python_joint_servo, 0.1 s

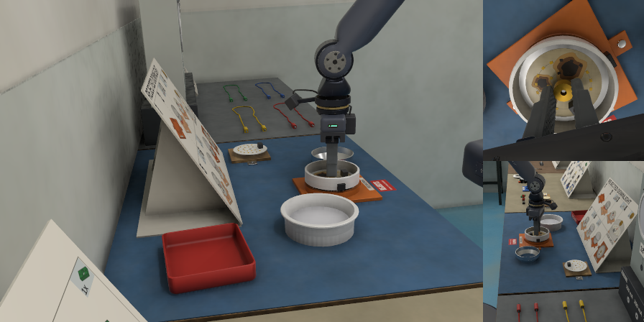R joints 31 41 100 1 39 4, 408 -209 871, 1 0 -100, -58 -81 -1, 20. Torso joints 526. Base. Camera 961 537 1225, -40 -85 -34, -90 44 -5
arm.servo_j([0.546, 0.719, 1.744, 0.011, 0.676, 0.064])
arm.gripper.move(0.020)
torso.move(0.526)
base.move(0.000, 0.000, 0.000)

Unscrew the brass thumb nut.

arm.servo_j([0.546, 0.716, 1.747, 0.006, 0.671, -0.456])
arm.gripper.move(0.000)
